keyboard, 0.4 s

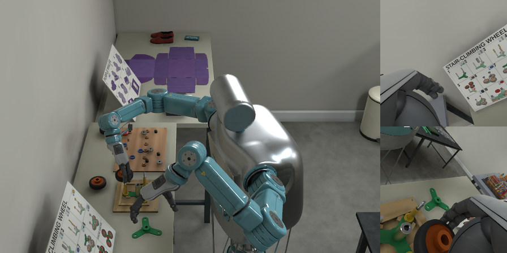R -262 1319 1537, 0 100 0, 38 0 -93, 65, tips 15 6 125, 24 87 125, 6 86 125. L -95 1015 1016, 0 100 0, 96 0 29, 96, tips 15 12 123, 21 -106 124, 4 -106 125. Base. Camera 1437, 0 58 82, 100 0 0

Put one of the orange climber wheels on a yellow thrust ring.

R> f27 x15
